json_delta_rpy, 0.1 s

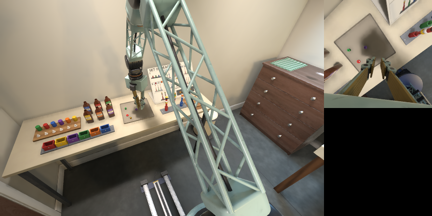R 855 23 113, -1 -1 -100, -72 -69 1, 22. Camera 58 178 803, 69 -28 -67, -38 -92 0

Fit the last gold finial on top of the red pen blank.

{"arm": {"position": {"x": 0.5, "y": 14.7, "z": -8.6}, "rotation": {"roll": 0.0, "pitch": 0.0, "yaw": 7.9}}}
